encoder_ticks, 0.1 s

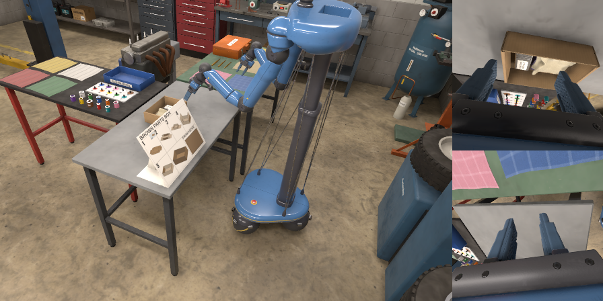R joints 28 1 125 15 -105 -111, 459 -351 172, 42 6 -90, -91 2 -42, 37. L joints -10 17 104 -5 -92 9, 611 140 172, 47 0 -88, 0 100 0, 90. Torso joints 765. Base. Camera -237 1626 1093, 28 -73 -62, -91 -40 6
2362,2058,3472,2219,858,789,37,1934,2237,3226,1996,997,2147,90,765,0,0,2048

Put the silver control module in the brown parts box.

done
